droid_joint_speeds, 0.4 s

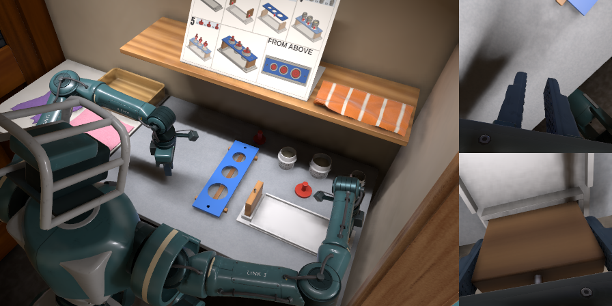R joints 116 77 -119 84 81 -89 96, 432 -571 66, -1 -26 -96, 100 0 -1, 100. L joints 111 17 -95 107 -70 85 24, 361 1 135, 0 0 -100, -90 -43 0, 20. Torso joints 297. Base. Camera -222 -481 1012, 62 29 -73, 45 -89 3

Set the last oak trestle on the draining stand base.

[-0.05, 0.00, -0.01, 0.01, 0.00, 0.05, 0.02, 0.18, 0.00, 0.00, 0.00, 0.00, 0.00, 0.00, 0.00, 0.82, 0.000, 0.000, 0.000, 0.000]
